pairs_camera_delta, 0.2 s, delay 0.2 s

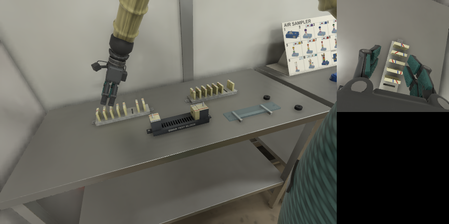R -257 -62 716, -37 83 42, -26 -52 81, 66. Base. Camera 457, -10 -82 -57

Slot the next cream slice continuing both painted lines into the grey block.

position x=-53 y=+31 z=+33 rotation rx=+0.3 ry=-0.2 rz=+0.7 | base forward=+0 left=+0 turn_left=+0.0
